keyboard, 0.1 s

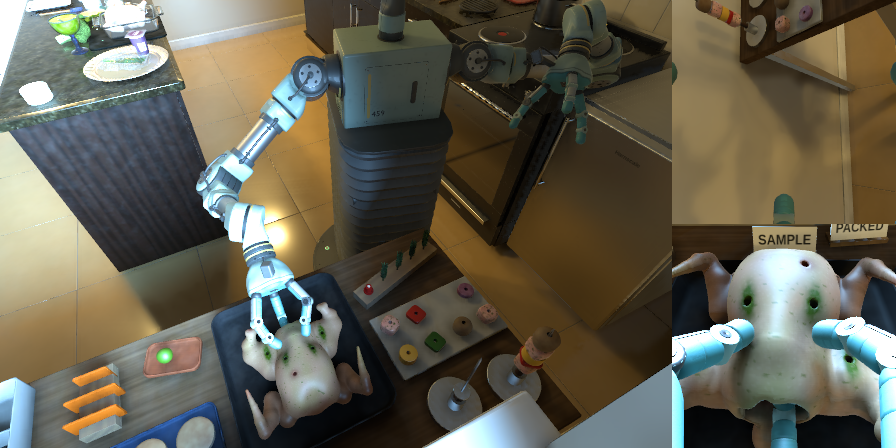R -110 661 327, 38 44 -82, -88 45 -16, 45, tips 0 -31 147, 26 15 146, -26 15 147. L 452 475 715, -34 58 -74, -71 36 61, 142, tips 0 82 147, 71 -41 147, -71 -41 147. Base. Camera 739, -3 74 68, 100 4 0

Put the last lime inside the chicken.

-
